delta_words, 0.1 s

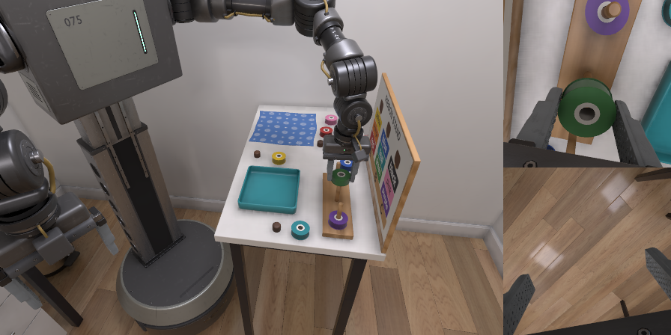R -298 403 258, 0 100 0, 68 0 73, 110. L 214 555 624, 0 100 0, -99 0 15, 49. Base. Camera 1451, -4 63 77, 100 6 0

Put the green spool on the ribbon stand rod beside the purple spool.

R right 0 tipaway 0 L down 6 close 4 B500500500
